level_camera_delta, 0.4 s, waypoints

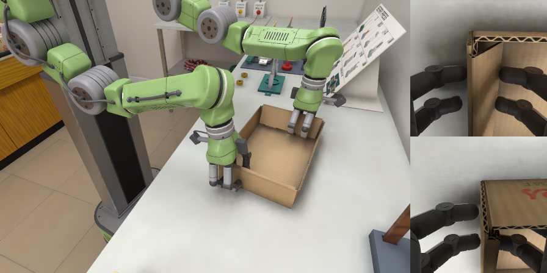R 55 457 391, 20 97 -10, 51 -2 86, 10, tips 19 -7 127, 18 19 129, -18 18 129, -18 -6 130. L 277 456 591, -3 100 -4, -52 -5 -85, 29, tips 19 26 130, 18 -18 131, -18 -25 131, -18 26 131. Base. Camera 1319, -2 62 78, 100 3 0

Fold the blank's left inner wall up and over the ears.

R497466497500500500533t500483503i500517502m500517502r500481501 L503503503503501498490t500495499i500507497m500505498r500495497
